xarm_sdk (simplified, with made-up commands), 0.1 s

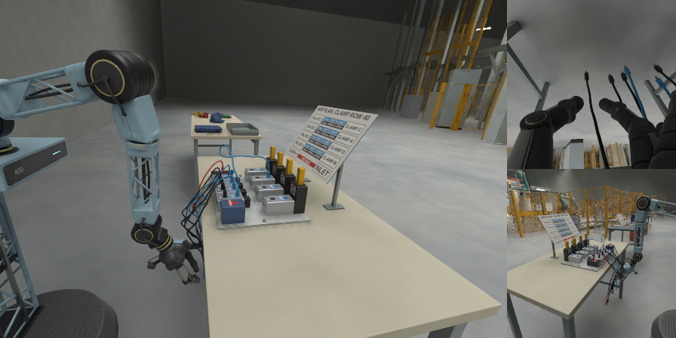R 664 -94 626, 53 8 -85, -1 100 9, 26, tips 0 -26 176, 30 125 157, 0 23 178, -30 123 159. Base. Camera 681 -839 1309, 24 92 -32, 97 -23 5
arm.set_servo_cartesian([664.1, -93.9, 626.5, 173.9, 31.7, 177.3])
arm.set_gripper_position(143)
arm.move_thumb(0.0, -25.8, 176.3)
arm.move_index(30.3, 124.8, 156.8)
arm.move_middle(0.0, 23.1, 178.1)
arm.move_ring(-30.3, 122.5, 159.0)
base.move(0.0, 0.0, 0.0)

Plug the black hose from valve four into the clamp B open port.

arm.set_servo_cartesian([666.1, -93.1, 616.9, 174.0, 32.1, 176.3])
arm.set_gripper_position(142)
arm.move_thumb(0.0, -25.7, 176.3)
arm.move_middle(0.0, 23.1, 178.2)
arm.move_ring(-30.3, 125.7, 155.8)
